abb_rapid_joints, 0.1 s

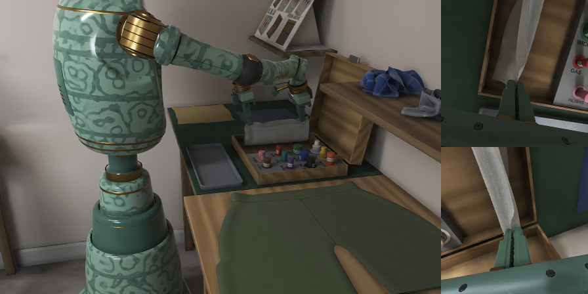R joints 72 7 -69 43 82 -77 -113, 654 -83 112, 29 16 -94, 17 96 21, 2. L joints 65 6 -81 86 84 -103 99, 457 -44 111, 18 -8 -98, -17 -98 5, 2. Torso joints 386. Base. Camera -202 -1395 630, 35 86 -38, 93 -38 -1
T_ROB_R: MoveAbsJ [71.5,6.7,-69.4,43.0,81.7,-77.1,-112.7], vmax, fine, tool0;
T_ROB_R: g_MoveTo 2.2;
T_ROB_L: MoveAbsJ [65.4,6.4,-80.9,85.8,83.5,-103.3,99.1], vmax, fine, tool0;
T_ROB_L: g_MoveTo 2.2;
Set_torso [385.8];
Set_base [0.0,0.0,0.0];

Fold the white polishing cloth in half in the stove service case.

T_ROB_R: MoveAbsJ [70.0,8.5,-69.3,43.9,81.0,-75.7,-114.1], vmax, fine, tool0;
T_ROB_R: g_MoveTo 0.3;
T_ROB_L: MoveAbsJ [64.5,3.2,-81.8,81.4,82.1,-102.3,98.3], vmax, fine, tool0;
T_ROB_L: g_MoveTo 0.4;
